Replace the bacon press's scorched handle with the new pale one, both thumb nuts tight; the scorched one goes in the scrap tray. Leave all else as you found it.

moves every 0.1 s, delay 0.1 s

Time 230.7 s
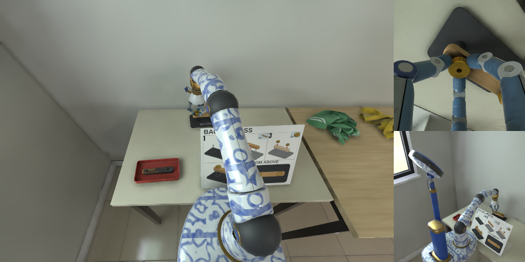C552 R503662415500600500597500523023t500480646i517510646m484509645e520580338 E499552

R500500499500476500500t500499500i501500500m499501500
R500500500500462500500t500498500i501500500m498501500
R500499500500451500500t500498500i501500500m498502500
R500499500501446500500i501500500
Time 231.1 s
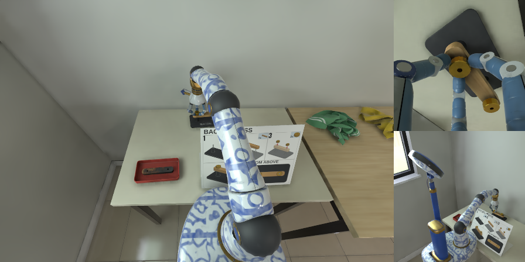C552 R502662415500600500580500560027t500478646i519511647m482510645e521580339 E499552

R500499500501445500500t500500499m500501500
R500500500501445500500
R500500500500445500500t500501500
R500499500500446500500t500499501i502501500m499500501e510503503
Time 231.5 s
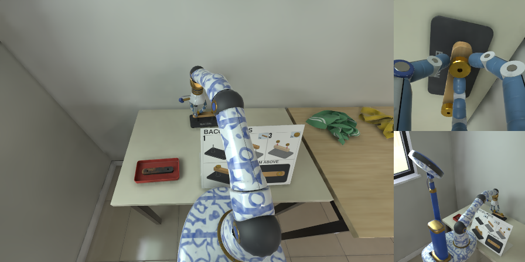C552 R502662415500600500502500600028t500478645i519511647m481511645e525580339 E499552

R500499500500446500500t500498501m498501501
R500500500501446500500
R499500500501445500500t500498501
R500499500500445500500
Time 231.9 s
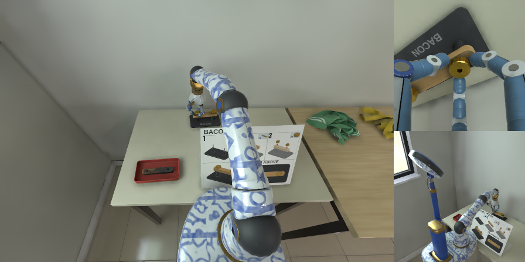C552 R502663415500600500437500578032t500476646i521512647m480512646e528581340 E499552

R500500500500445500500
R500500500501445500500m499500500
R500500499501446500500
R500499500501446500500
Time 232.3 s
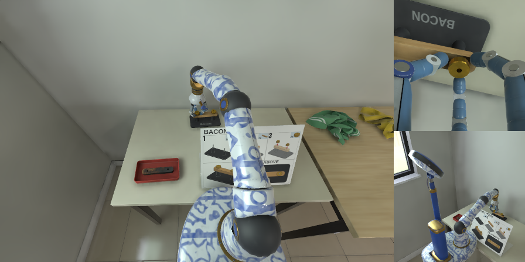C552 R502662415500600500400500509033t500475647i521512647m479512646e530582341 E499552

R500500500501446500500
R501500500501446499500
R500500499501445499500
R500500500500445500500e507507502
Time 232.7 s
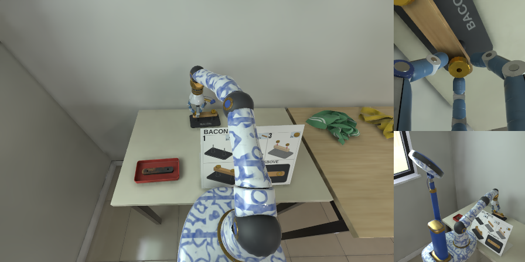C552 R502662415500600500431500428033t500475647i521512647m478512646e534583342 E499552

R500500500500445500500
R500499500501446500500
R500499500501449500500
R500500500500467500500
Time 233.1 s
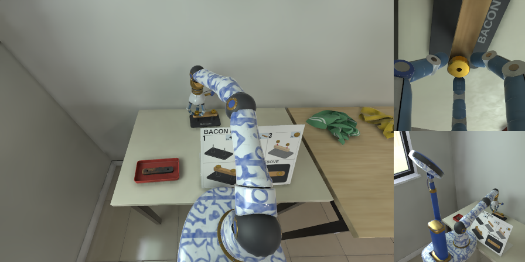C552 R502662415500600500493500400033t500475647i521512647m478512646e536585342 E499552

R500500500500488500500
hold
hold
Rt500503500i497498500m502499500
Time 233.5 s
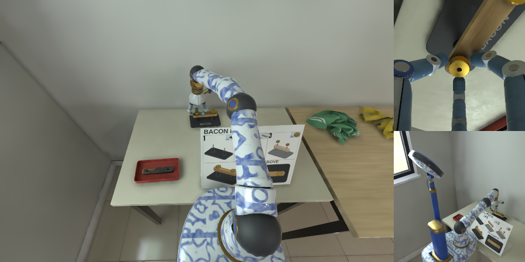C552 R502662415500600500513500401033t500475647i521512647m478512646e536586343 E499552

R500500500500501500500t500506500i495497500m504498500
R500500500500502500500
R500500500500505500500m504498500
R500500499500512500500t500504498i495497497m504498498
R500500499500521500500t500507496i491495495m507496496
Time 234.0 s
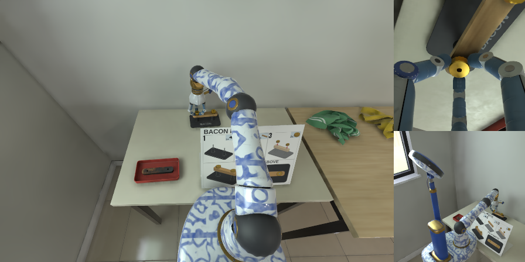C552 R502662415500600500507500400026t500479647i518510647m482510647e536585343 E499552

R500500499500534500500t500508496i490495495m507495496
R500499500499545500500
R500499499499550500500t500508496i489495495m508495496e497498499
R500499499499551500500t500510496i488495494m509494495
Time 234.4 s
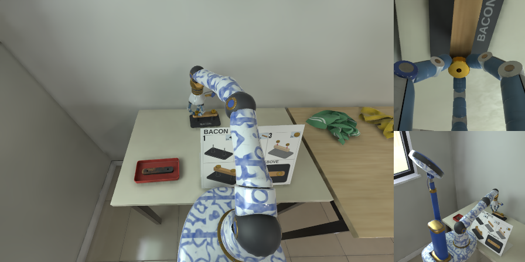C552 R502662415500600500455500411023t500480646i517509646m483510646e534584342 E499552

R500499499500552500500t500511495i486494493m511493494
R500499500500552500500m512492494
R500499500500551500500
R500499500499551500500
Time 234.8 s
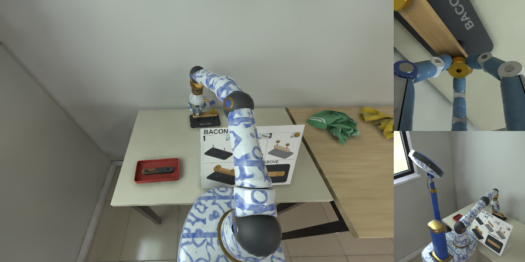C552 R502663415500600500410500457022t500481646i516509646m483510645e533583342 E499552

R500499499499551500500i486493493m511492494
R501499499499552501500
R501499499500552500500
R500499499500551500500
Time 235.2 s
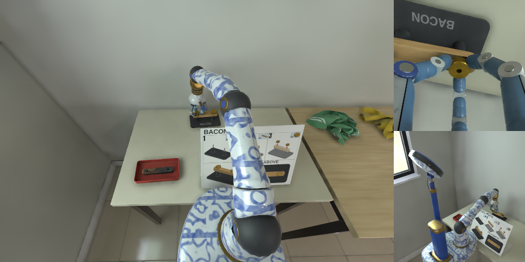C552 R502663415500600500405500530022t500481646i516509646m483510645e530582341 E499552

R500499499499551500500
R500499499499551500500
R501499500499551500500
R501499499500552500500
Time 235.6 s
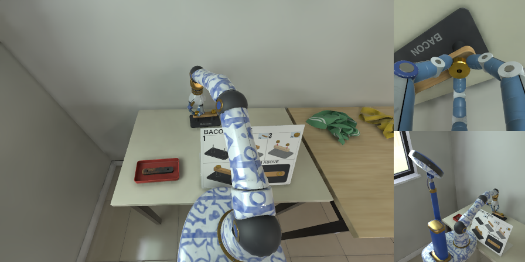C552 R502663415500600500459500591022t500481646i516510646m483510645e526581340 E499552

R501500499500552500500
R500499499500548500500
R500499499500531500500m510490494
R501500499500512500500
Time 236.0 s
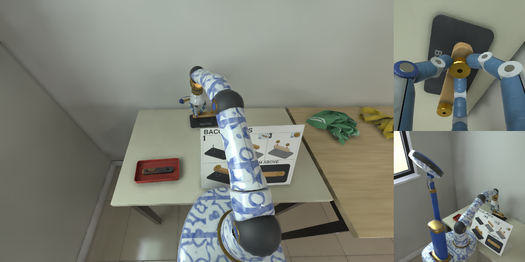C552 R502663415500600500527500596022t500481646i517509646m484511645e523580339 E499552

hold
Ri484495493m509489494
R500499499500501500500t500511495i482494491m511488493
R500500500499508500500t500513494i480493490m512487492
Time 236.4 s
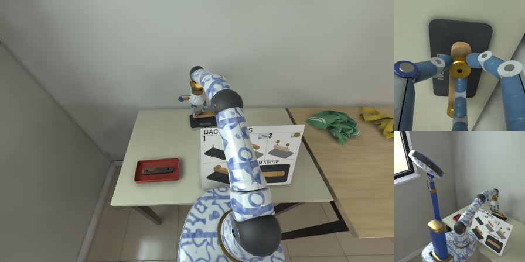C552 R503663415500600500532500595022t500481646i517508646m484511645e523580339 E499552

R500500500499515500500
R500500499500519500500m512486492
R500500499500520500500e501499499
R500500500500520500500
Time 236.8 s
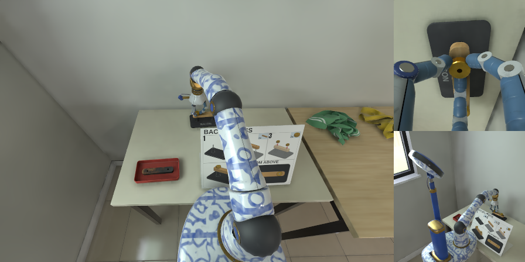C552 R502663415500600500552500586022t500482646i517508646m485511645e523580339 E499552

R501500500500520500500i479494489
R500500499500521500500
R500500500500521500500
R500500500500520500500i478496490m510484492
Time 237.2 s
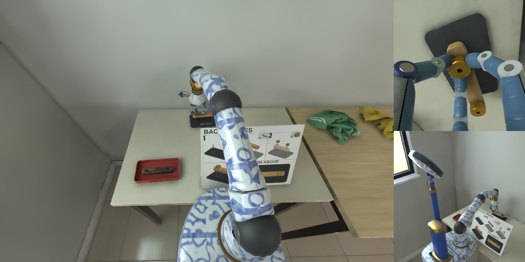C552 R503662415500600500572500570021t500482646i518507646m485511645e522580339 E499552

R500500500500519500500
R500500499500515500500i478498490m509482492
R501500499500511500500
R500500500500497500500
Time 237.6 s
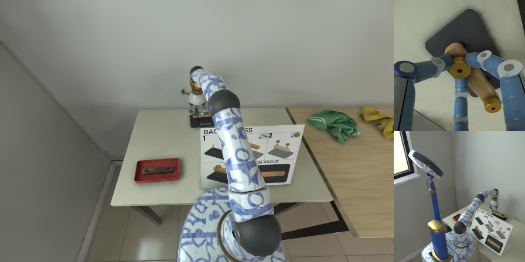C552 R502662415500600500588500548022t500482646i518507646m486512645e521579338 E499552

Rt501513494i477499489m509481491
hold
hold
Rt501513494i477499490
R500500500500500500500t500508496i486499494m506489495
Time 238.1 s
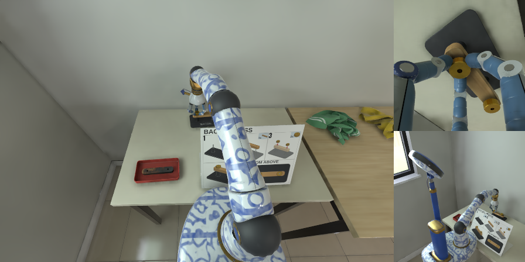C552 R502662415500600500585500552021t500482646i517507646m484510645e521580339 E499552

Rt500501499i497500499m501498499
R500499500500500500500t500499500i501500500m500501500
R500499500500499500500t500499500i501501500m499500500
R500496500t500498500i501502500m498500500
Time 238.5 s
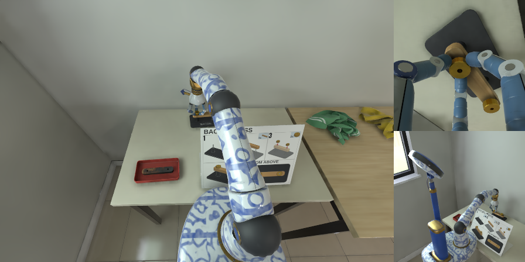C552 R502662415500600500585500553025t500480646i520507646m483512645e521580339 E499552

R501489500t500498500i501502500m498500500
R500481499503496500500t500492500i506505500m492503500
R500475498510485501500t500487501i511508501m487506501
R500472496517474501500t500483501i515510501m484508501
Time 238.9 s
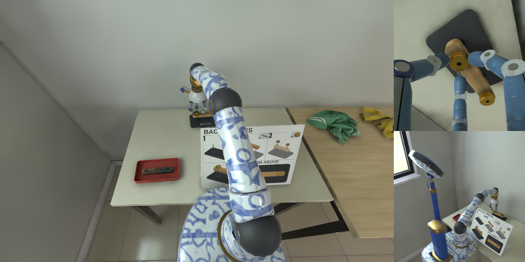C552 R502657415500600503582498557034t500474646i522511646m479513646e521577337 E499552

R502471493522467500500t500482500i516511500m483509500
R502472490525464497500t500483500i515510500m485508500
R503474487527464494500
R503476485528465491500
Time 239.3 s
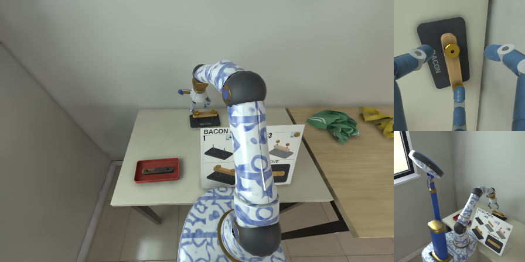C552 R503644413492592538540468586080t500451647i542524647m459524646e529551319 E499552

R504477483528467488500
R504479483527470485500
R503481484525474485500
R501484485521479487500
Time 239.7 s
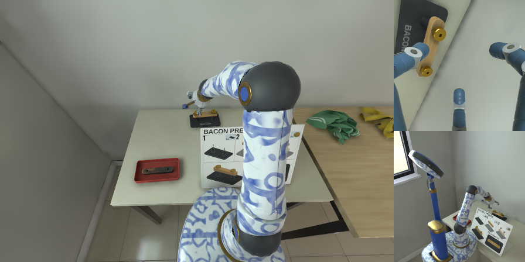C552 R505636407486576564497435576084t500450647i544525647m457525646e531541306 E499552

R502486488516486490500
R502489493511492493500
R501494497505497496500
hold
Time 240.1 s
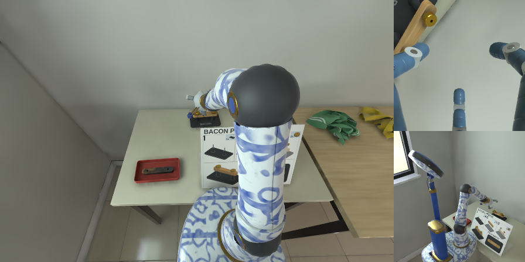C552 R505630403482563575475423559084t500450647i544525647m457525646e524537296 E499552

hold
hold
hold
hold
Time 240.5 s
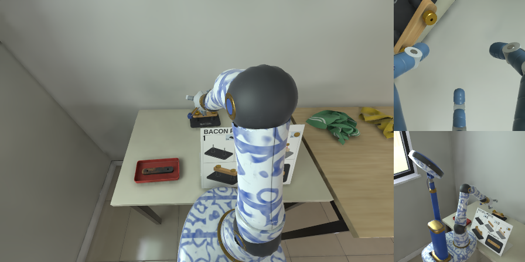C552 R505630403483563575474423559084t500450647i544525647m457525646e523536295 E499552

hold
hold
hold
hold
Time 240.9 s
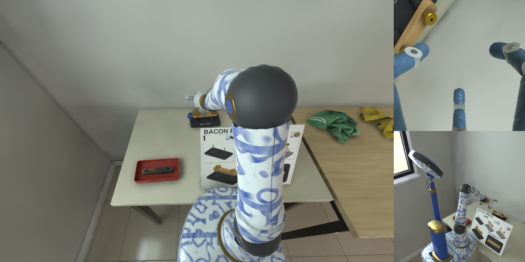C552 R505630403483564575474423559084t500450647i544525647m457525646e523537295 E499552

done
